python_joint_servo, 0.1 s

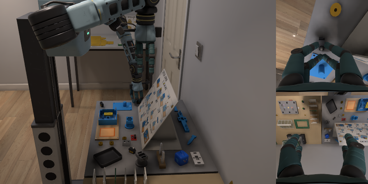R joints 1 96 18 128 -73 101 130, 343 -336 1292, 0 0 -100, 0 100 0, 112, tips 19 -66 131, 19 66 131, -19 66 131, -19 -66 131. L joints 63 46 -125 85 -114 37 -10, 363 288 827, 0 0 -100, 39 -92 0, 8, tips 19 11 130, 19 -13 130, -19 -3 129, -19 7 129. Torso joints 918. Base. Camera 262 -1145 1572, 7 90 -43, 100 -7 2
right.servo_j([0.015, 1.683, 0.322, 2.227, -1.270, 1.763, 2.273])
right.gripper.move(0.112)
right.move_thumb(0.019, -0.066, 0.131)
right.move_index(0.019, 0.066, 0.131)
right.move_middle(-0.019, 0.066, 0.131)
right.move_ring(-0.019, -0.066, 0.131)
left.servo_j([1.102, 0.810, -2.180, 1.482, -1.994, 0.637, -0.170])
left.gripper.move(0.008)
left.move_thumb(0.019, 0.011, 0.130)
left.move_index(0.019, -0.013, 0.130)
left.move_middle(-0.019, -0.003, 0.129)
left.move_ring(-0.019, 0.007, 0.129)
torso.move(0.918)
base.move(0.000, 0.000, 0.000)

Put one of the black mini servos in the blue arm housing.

left.gripper.move(0.000)
left.move_thumb(0.019, -0.003, 0.123)
left.move_index(0.019, 0.011, 0.118)
left.move_middle(-0.019, 0.016, 0.117)
left.move_ring(-0.019, -0.013, 0.118)
